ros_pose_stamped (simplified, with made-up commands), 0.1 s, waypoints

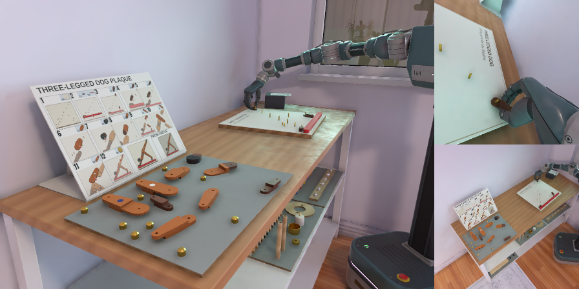R 532 -614 36, 1 1 -100, 97 22 1, 14, tips 15 32 124, 23 62 125, 7 60 125, -10 43 56, -22 42 50. Base. Camera 1139 982 368, -24 -92 -31, -97 25 0
pose: {position: {x: 0.5324, y: -0.6136, z: 0.0357}, orientation: {x: 0.623, y: 0.782, z: 0.005, w: 0.002}}
gripper: {position: 0.0144}
thumb: {thumb_x: 0.0146, thumb_y: 0.0316, thumb_z: 0.1240}
index: {index_x: 0.0230, index_y: 0.0617, index_z: 0.1249}
middle: {middle_x: 0.0066, middle_y: 0.0602, middle_z: 0.1252}
ring: {ring_x: -0.0103, ring_y: 0.0430, ring_z: 0.0559}
little: {little_x: -0.0220, little_y: 0.0419, little_z: 0.0504}
base: {forward: 0.0000, left: 0.0000, turn_left: 0.000}

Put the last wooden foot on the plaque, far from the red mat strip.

pose: {position: {x: 0.5317, y: -0.6135, z: 0.0353}, orientation: {x: 0.621, y: 0.784, z: 0.005, w: 0.003}}
gripper: {position: 0.0177}
thumb: {thumb_x: 0.0146, thumb_y: 0.0298, thumb_z: 0.1241}
index: {index_x: 0.0231, index_y: 0.0641, index_z: 0.1249}
middle: {middle_x: 0.0066, middle_y: 0.0626, middle_z: 0.1252}
ring: {ring_x: -0.0097, ring_y: 0.0417, ring_z: 0.0563}
little: {little_x: -0.0213, little_y: 0.0411, little_z: 0.0509}
base: {forward: -0.0003, left: -0.0004, turn_left: 0.000}
